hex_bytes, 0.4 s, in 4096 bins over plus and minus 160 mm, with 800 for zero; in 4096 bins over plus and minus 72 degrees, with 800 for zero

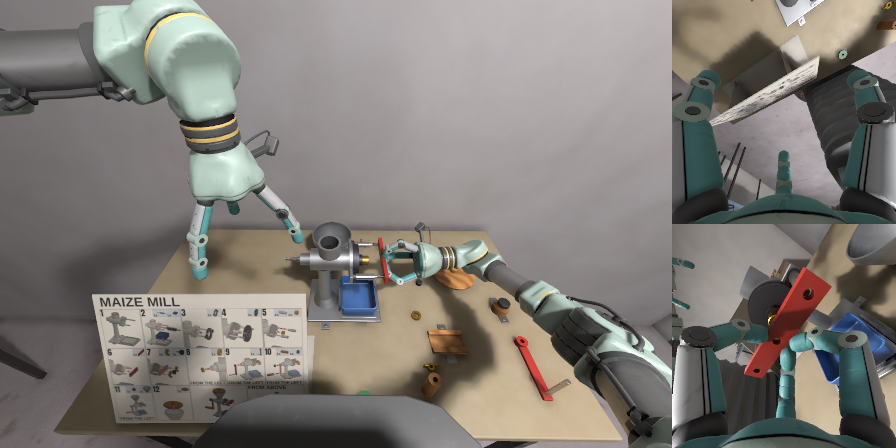R 121 507 441, -100 10 1, 10 100 0, 20, tips 0 -27 132, 10 10 130, -7 10 130. L -143 269 288, 0 100 0, 100 0 -1, 142, tips 0 82 147, 71 -41 147, -71 -41 147. Base. Camera 1468, 0 65 76, 100 0 0

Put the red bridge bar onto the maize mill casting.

8097F5871800800800F80800800800800800800800800800800800800800800800000800800800800800800800800800800800800
